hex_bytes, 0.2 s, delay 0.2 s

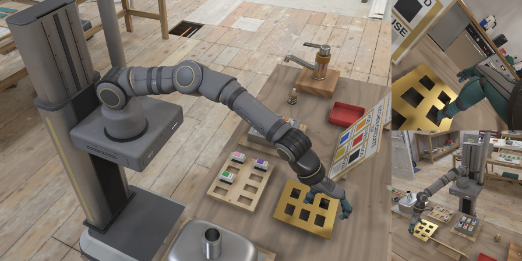R 306 715 503, 2 100 -1, 89 -2 -46, 81, tips 13 -9 103, 18 88 104, 3 82 106. Base. Camera 787, -3 66 75, 100 4 0

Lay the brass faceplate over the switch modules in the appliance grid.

7FA7FD8398008008000E37FF8508187FC7B18038037B7808800800800
